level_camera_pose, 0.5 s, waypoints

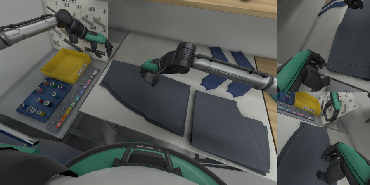R 41 408 298, 0 100 -2, -60 2 80, 36, tips 15 21 124, 21 72 125, 4 73 125, -13 74 122, -28 75 109. L -195 422 484, -1 100 -1, -92 -1 -39, 31, tips 15 -25 124, 21 -70 125, 4 -73 125, -13 -72 122, -28 -74 109. Base. Head 8 55. Camera 1320, -1 86 50, 100 1 0
R510602325500600498440502580036t500500500i500500500m500500500r500500500l500500500 L451606371499600499408499461031t500500500i500500500m500500500r500500500l500500500 B500500500 E500500

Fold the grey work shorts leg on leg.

R485603331500600499421500562032t500502500i500499500m500499500r500498500l501498500 L457608372499600499401499483026t500499500i500502500m500503500r500502500l501502500 E499500
